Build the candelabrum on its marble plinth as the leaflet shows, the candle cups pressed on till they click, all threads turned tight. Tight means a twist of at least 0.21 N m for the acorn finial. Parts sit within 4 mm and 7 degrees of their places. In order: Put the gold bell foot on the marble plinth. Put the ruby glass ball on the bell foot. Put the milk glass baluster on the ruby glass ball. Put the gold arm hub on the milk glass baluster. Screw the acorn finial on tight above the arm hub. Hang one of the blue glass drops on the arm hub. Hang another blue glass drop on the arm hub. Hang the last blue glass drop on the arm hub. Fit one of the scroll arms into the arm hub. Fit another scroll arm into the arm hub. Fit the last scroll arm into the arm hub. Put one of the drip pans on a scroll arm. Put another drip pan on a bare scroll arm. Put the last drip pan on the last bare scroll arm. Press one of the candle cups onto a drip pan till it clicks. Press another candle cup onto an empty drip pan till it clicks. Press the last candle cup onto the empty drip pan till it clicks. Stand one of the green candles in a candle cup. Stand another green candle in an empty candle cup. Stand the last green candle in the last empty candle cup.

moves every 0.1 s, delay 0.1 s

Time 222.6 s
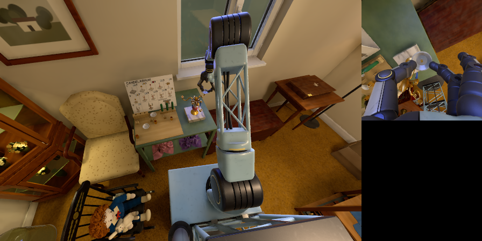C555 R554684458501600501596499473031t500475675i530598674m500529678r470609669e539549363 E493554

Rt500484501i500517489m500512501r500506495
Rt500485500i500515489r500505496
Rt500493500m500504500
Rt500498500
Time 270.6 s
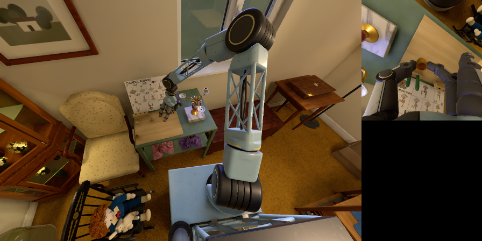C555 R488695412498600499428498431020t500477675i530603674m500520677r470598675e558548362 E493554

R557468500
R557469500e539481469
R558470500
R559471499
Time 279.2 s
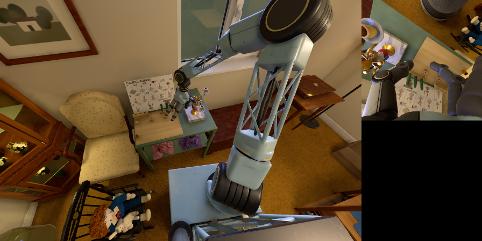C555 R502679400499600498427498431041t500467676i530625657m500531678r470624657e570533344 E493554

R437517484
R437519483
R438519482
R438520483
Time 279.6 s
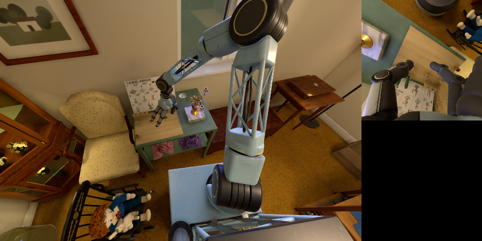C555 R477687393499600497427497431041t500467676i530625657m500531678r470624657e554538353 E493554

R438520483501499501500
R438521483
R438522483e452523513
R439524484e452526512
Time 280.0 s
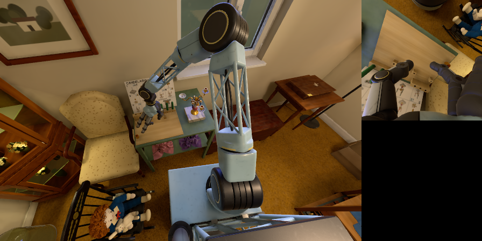C555 R452695387499600498428498431041t500467676i530625657m500531678r470624657e534545359 E493554

R440527484e451527510
R441529484e449529507
R443532484e449531505
R450536486e453533504
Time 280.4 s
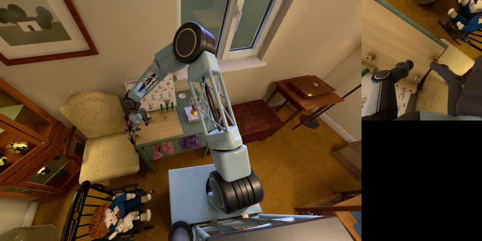C555 R427707380499600498428498431041t500467676i530625657m500531678r470624657e514557364 E493554

R458538489e459533504
R472535493e470528503
R486527496e482519502
R496517500e492511502
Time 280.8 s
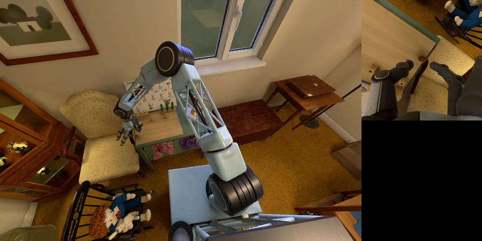C555 R412721376499600498428498431041t500467676i530625657m500531678r470624657e497570365 E493554

R500508500
R500504501
hold
R501500500
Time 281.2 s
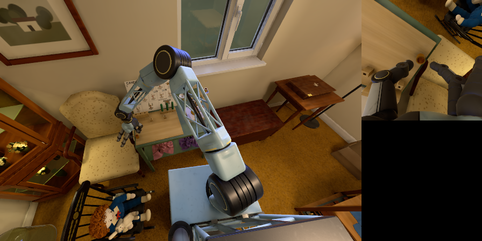C555 R412725376498600498428497431041t500467676i530625657m500531678r470624657e494574366 E493554

hold
hold
hold
R501509500
R501517500500501500500t500502500m500499500
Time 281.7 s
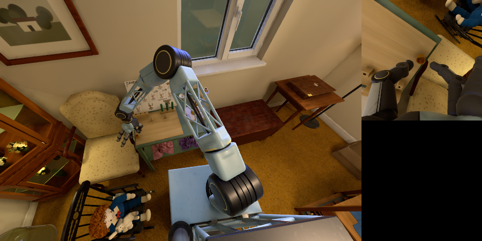C555 R412725376498600498428497431041t500467676i530625657m500531678r470624657e494574366 E493554

R501522500t500506500m500496500
R500518501t500509500m500492500
R500511500t500505500m500490500
Rt500505500m500496500
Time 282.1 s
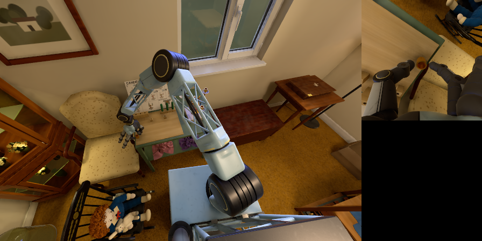C555 R412732376498600498427497431033t500471676i530625657m500528678r470624657e492578367 E493554

Rt500504500m500496500
Rt500506498i500498501m500494498r500499501
Rt500513495i500494505m500481492r500496504
Rt500520492i500493506m500470486r500493506
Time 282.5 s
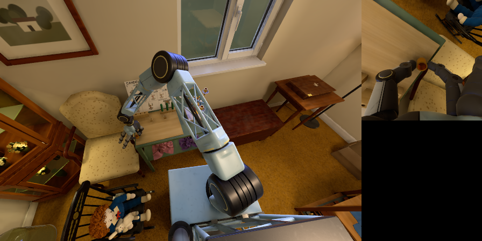C555 R412733376498600498427497431024t500476676i530624657m500523678r470624657e491579367 E493554

Rt500520492i500492506m500469486r500492506
Rt500520492i500492506m500469486r500492506
Ri500492506r500492506
Ri500492505r500492505
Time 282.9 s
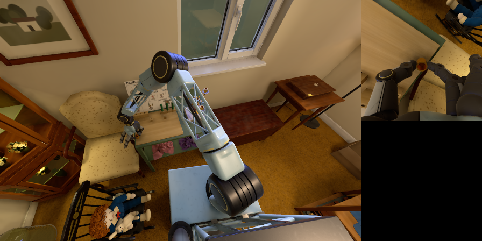C555 R412733376498600498427497431020t500477675i530615665m500521677r470616664e491579367 E493554

Ri500492505r500492505
Ri500492505r500492505
Ri500492505r500492505
R501495500i500492505r500492505
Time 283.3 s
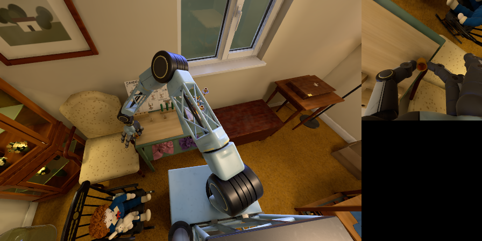C555 R412733376498600498427497431020t500477675i530606671m500521677r470607670e491579367 E493554

R502488501i500493503r500491504
R508477506
R518468514
R529462523i500498501r500498501
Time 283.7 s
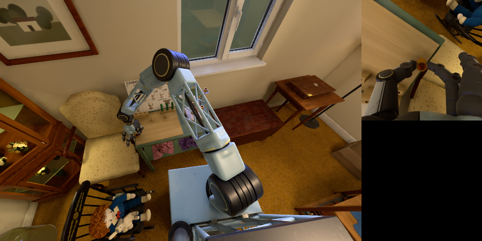C555 R413729377498600499427498431020t500477675i530597675m500521677r470596675e493576367 E493554

R538461529500500500500
R543463534e549476505
R545465535e550479505
R547466536e549482504
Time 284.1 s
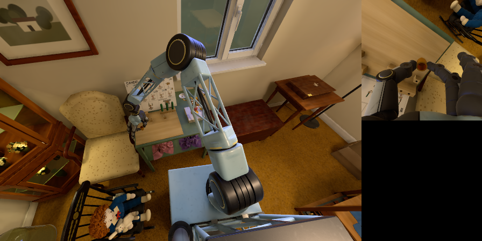C555 R427714388497600499428498431020t500477675i530595676m500521677r470594676e509564368 E493554

R547467536
R547469536
R547469537
R547470537
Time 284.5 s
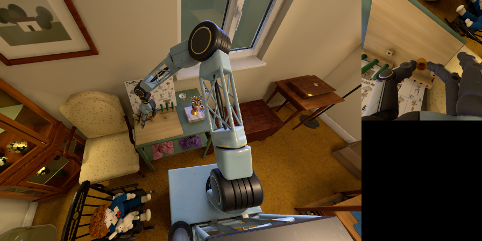C555 R445700402497600499428498431020t500477675i530595676m500521677r470594676e529557368 E493554

R547470538
R548471538
R548471537
R548473537
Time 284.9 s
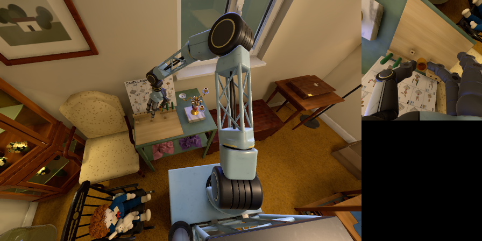C555 R465688417498600499428497431020t500477675i530595676m500521677r470594676e545552366 E493554

R549474537e535499497
R549475538
R550476539
R547480538500501500500
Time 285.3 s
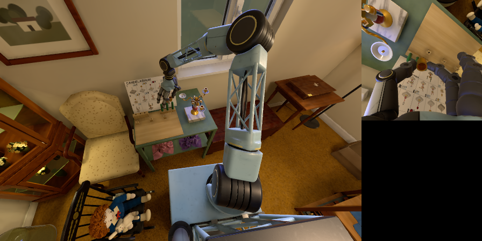C555 R484677432498600499428497431020t500477675i530595676m500521677r470594676e559550364 E493554

R544488535
R535498527
R521507516
R508510507
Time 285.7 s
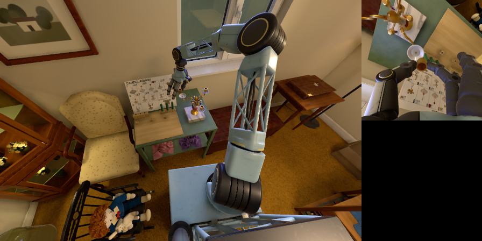C555 R502672445497600498427497432020t500477675i530595676m500521677r470594676e568553364 E493554

R501508502
hold
R500501499
hold
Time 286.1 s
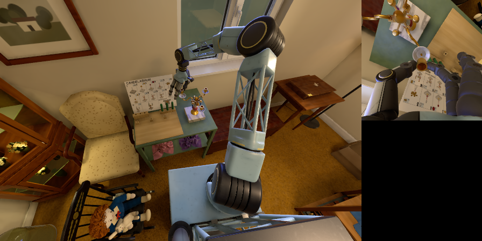C555 R504675447498600498427497432020t500477675i530595676m500521677r470594676e569555366 E493554

hold
hold
hold
R502502498499500499500
R503504496
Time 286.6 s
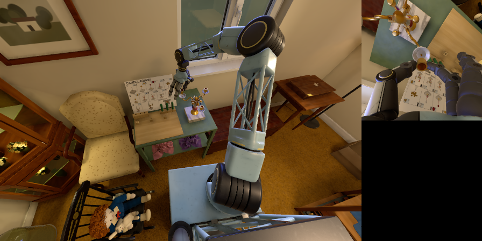C555 R504675447498600499427497432020t500477675i530595676m500521677r470594676e569554366 E493554

R503506496499500499500
R502506498499500499500
R501507499
R500508500
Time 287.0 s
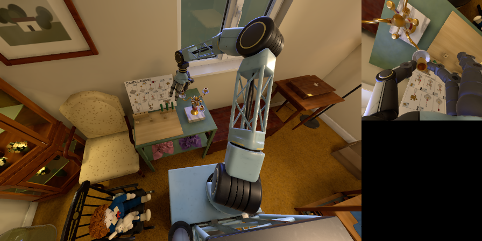C555 R505678446499600497427497432020t500477675i530595676m500521677r470594676e568555366 E493554

R500507500
R500505500
R500504500
R501504500
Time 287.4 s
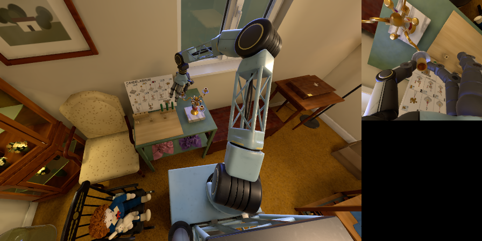C555 R505681446499600497427497432020t500477675i530595676m500521677r470594676e568557367 E493554

R501503500
hold
hold
hold
R500505499
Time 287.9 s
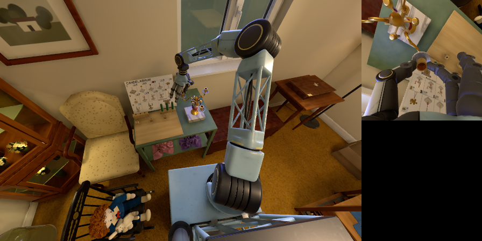C555 R505682446499600497427497432020t500477675i530595676m500521677r470594676e568557368 E493554

R500509499
R500512500
R501513500
R502512499t500520492m500470487
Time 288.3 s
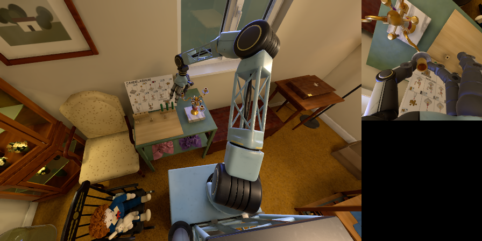C555 R505684446499600497427498432020t500478675i530595676m500521677r470594676e568558369 E493554

hold
hold
R503501499
R503495499
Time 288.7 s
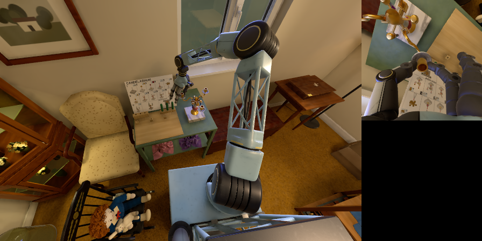C555 R505684446499600497427498432020t500478674i530595676m500521677r470594676e568558369 E493554

R503495499500500501500
R503497499501500502500
R503498499501500503500
R503498499501500503500
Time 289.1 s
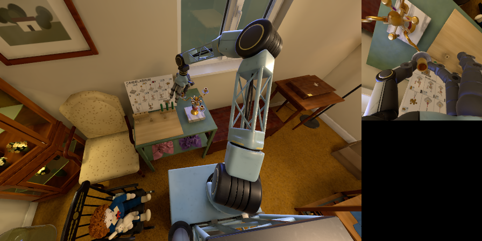C555 R506682446497600498427497432020t500478675i530595676m500521677r470594676e569557368 E493554

R503498499500500503500e511501498
R503498499500500502500e511501499
Re508500499
R502499500501500501500
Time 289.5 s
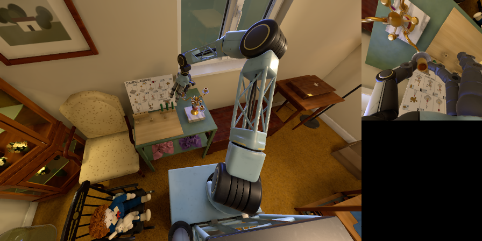C555 R506682446494600498427494432020t500478675i530595676m500522677r470594676e573557367 E493555

hold
hold
hold
R500502500499500498500
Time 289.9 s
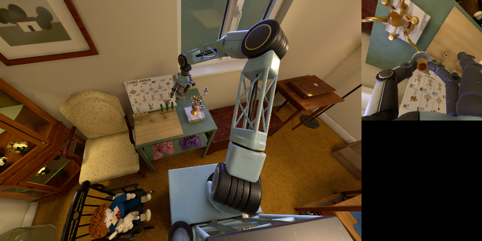C555 R506682446493600499427494432020t500478675i530595676m500522677r470594676e574557367 E493554

R499503500499500496500
R498505500499500495500
R498504500499500496500
R500503500499500497500
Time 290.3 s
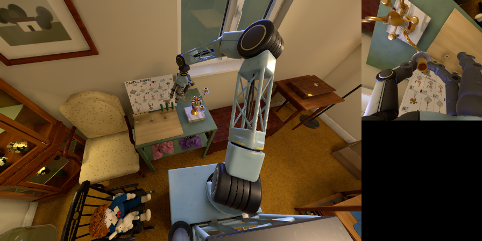C555 R506683446498600498427497432020t500478675i530595676m500522677r470594676e571558368 E493554

hold
hold
R501501500
hold
Rt500510496m500483494
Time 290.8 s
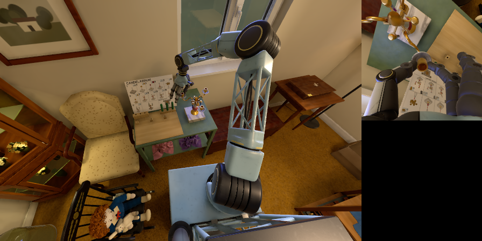C555 R505683446500600497427498432020t500478675i530595676m500522677r470594676e568558369 E493554

Rt500501500m500499500
Rt500499500m500501500
hold
Rt500499500m500499500
Rt500498500m500499500
Rt500496500m500501500
hold
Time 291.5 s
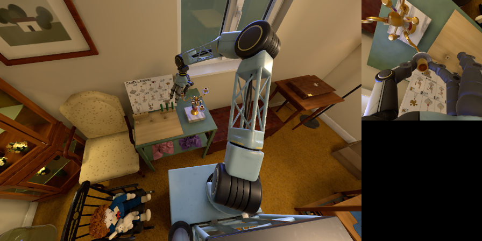C555 R505683446500600497427498432025t500476675i530595676m500525678r470594676e568558369 E493554

Rt500498500m500502499
hold
Rm500500499
Rt500499500i500515492m500500501r500514493
Rt500498501i500520489m500501501r500517491
Ri500520488r500517490
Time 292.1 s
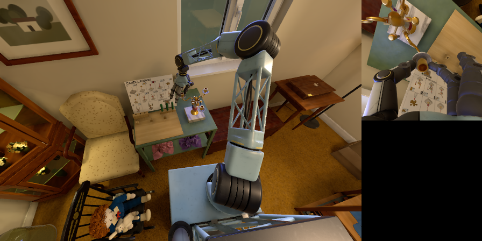C555 R505684446500600497427498432029t500473675i530597675m500526677r470597675e568558369 E493554

Rt500498501i500515489r500516489
R500498500t500497500i500511491m500502500r500514490
R500487500t500495500m500504500r500511492
R497476500500499500500t500498500i500505496m500501500
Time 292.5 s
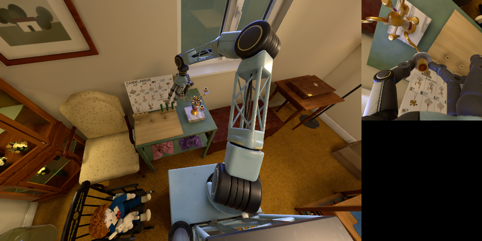C555 R505683446500600497427498432033t500471676i530620661m500527678r470619662e568558368 E493554

R483476500500497500500r500502498
R466488501500494500500m500499500
R450506502500490500500r500502498
R443521502500487501500r500503497
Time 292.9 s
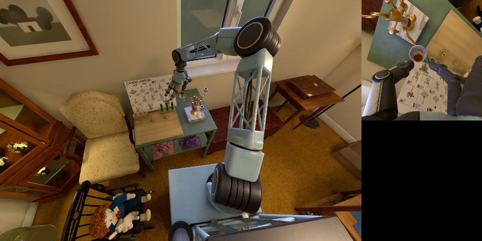C555 R499676446499600497430498429036t500469676i530625657m500528678r470622659e565556368 E493554

R444533502501485501500
R450541502501485501500
R462547501501487501500e477536521
R475549501501489501500e485535518
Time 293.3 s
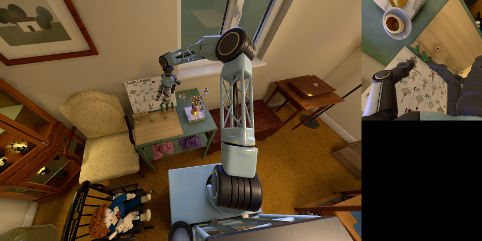C555 R477687447499600497445497417036t500469676i530625657m500528678r470622659e552567376 E493554

R488540501
R496527500
R500513499
R501507499
